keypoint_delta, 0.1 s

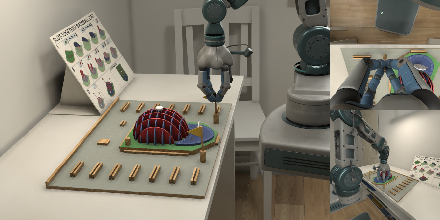R 125 566 1559, 0 100 0, -84 0 -54, 7, tips 0 -12 158, 13 0 158, 0 13 158, -13 0 158. Base. Camera 1426, -2 36 93, 100 5 0

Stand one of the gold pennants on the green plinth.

R500500500494500496506500504t500506500i494500500m500500499r500500499
